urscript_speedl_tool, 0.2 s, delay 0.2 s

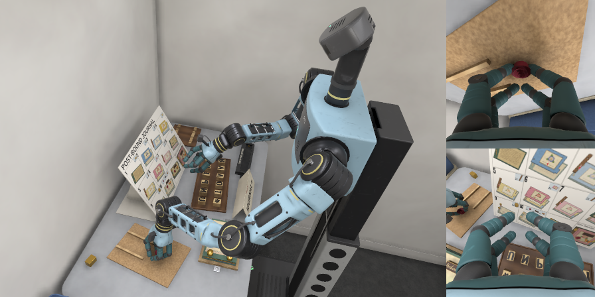R -50 886 939, -75 65 -13, -17 0 99, 16, tips 19 -16 131, 19 16 131, -19 16 131, -19 -16 131. L -144 1056 646, -21 96 -18, 66 0 -75, 19, tips 18 18 130, 19 -17 131, -19 -9 128, -19 9 128. Base. Camera 1083, 6 64 76, 100 -9 0

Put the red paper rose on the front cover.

speedl(in_tool([0.000, 0.000, 0.000, 0.00, 0.00, 0.00]), a=5) # right
rq_move(217) # right
set_thumb([0.000, 0.000, 0.000]) # right
set_index([0.000, 0.000, 0.000]) # right
set_middle([0.000, 0.000, 0.000]) # right
set_ring([0.000, 0.000, 0.000]) # right
speedl(in_tool([-0.010, -0.001, -0.022, 0.00, 0.00, 0.00]), a=5) # left
rq_move(246) # left
set_thumb([0.000, 0.000, 0.000]) # left
set_index([0.000, 0.000, 0.000]) # left
set_middle([0.000, 0.000, 0.000]) # left
set_ring([0.000, 0.000, 0.000]) # left
set_base([0.000, 0.000, 0.00])
